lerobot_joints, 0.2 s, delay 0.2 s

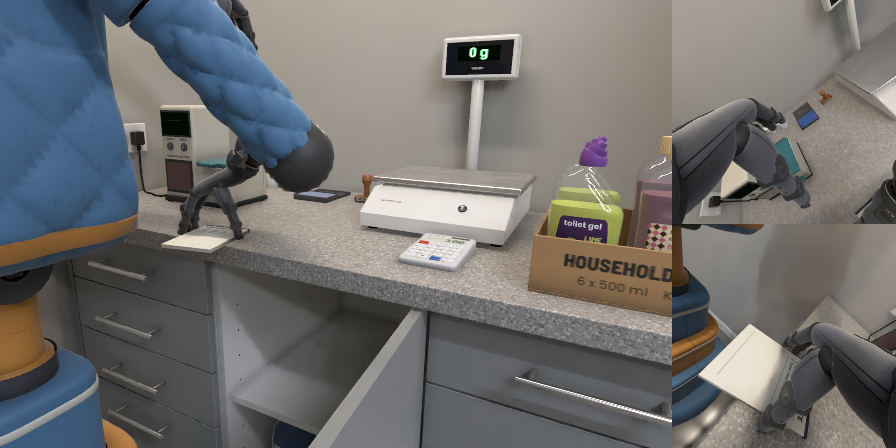R joints 37 24 -54 93 74 -76 -54, 375 -43 925, -7 1 -100, -22 97 2, 96, tips 17 -14 121, 29 105 124, 6 105 124, -18 105 121. L joints 99 14 -77 96 62 -98 77, 511 -1 1280, 0 0 -100, -100 0 0, 96, tips 17 13 122, 29 -106 123, 6 -107 125, -18 -107 121. Torso joints 501. Camera -283 -700 1173, 84 47 -25, 49 -87 1
{"right_j1.pos": 36.5, "right_j2.pos": 23.8, "right_j3.pos": -54.5, "right_j4.pos": 93.1, "right_j5.pos": 74.1, "right_j6.pos": -75.5, "right_j7.pos": -54.0, "right_grip.pos": 100, "right_thumb_x.pos": 16.8, "right_thumb_y.pos": -14.5, "right_thumb_z.pos": 121.0, "right_index_x.pos": 29.0, "right_index_y.pos": 105.4, "right_index_z.pos": 123.7, "right_middle_x.pos": 5.6, "right_middle_y.pos": 105.3, "right_middle_z.pos": 123.7, "right_ring_x.pos": -17.8, "right_ring_y.pos": 104.8, "right_ring_z.pos": 120.9, "left_j1.pos": 99.5, "left_j2.pos": 13.7, "left_j3.pos": -76.7, "left_j4.pos": 95.9, "left_j5.pos": 62.4, "left_j6.pos": -97.9, "left_j7.pos": 76.9, "left_grip.pos": 100, "left_thumb_x.pos": 16.9, "left_thumb_y.pos": 12.6, "left_thumb_z.pos": 122.0, "left_index_x.pos": 29.1, "left_index_y.pos": -106.0, "left_index_z.pos": 123.5, "left_middle_x.pos": 5.6, "left_middle_y.pos": -106.9, "left_middle_z.pos": 124.6, "left_ring_x.pos": -18.0, "left_ring_y.pos": -107.0, "left_ring_z.pos": 121.0, "t1.pos": 501.4}

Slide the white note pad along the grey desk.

{"right_j1.pos": 36.6, "right_j2.pos": 23.7, "right_j3.pos": -54.6, "right_j4.pos": 92.9, "right_j5.pos": 74.0, "right_j6.pos": -75.6, "right_j7.pos": -54.0, "right_grip.pos": 100, "right_thumb_x.pos": 16.7, "right_thumb_y.pos": -26.1, "right_thumb_z.pos": 116.0, "right_index_x.pos": 30.5, "right_index_y.pos": 118.1, "right_index_z.pos": 116.3, "right_middle_x.pos": 5.6, "right_middle_y.pos": 120.6, "right_middle_z.pos": 117.0, "right_ring_x.pos": -19.0, "right_ring_y.pos": 116.5, "right_ring_z.pos": 115.2, "left_j1.pos": 99.5, "left_j2.pos": 13.7, "left_j3.pos": -76.7, "left_j4.pos": 95.9, "left_j5.pos": 62.4, "left_j6.pos": -97.9, "left_j7.pos": 76.9, "left_grip.pos": 100, "left_thumb_x.pos": 16.9, "left_thumb_y.pos": 12.6, "left_thumb_z.pos": 122.0, "left_index_x.pos": 29.1, "left_index_y.pos": -106.0, "left_index_z.pos": 123.5, "left_middle_x.pos": 5.6, "left_middle_y.pos": -106.9, "left_middle_z.pos": 124.6, "left_ring_x.pos": -18.0, "left_ring_y.pos": -107.0, "left_ring_z.pos": 121.0, "t1.pos": 501.3}
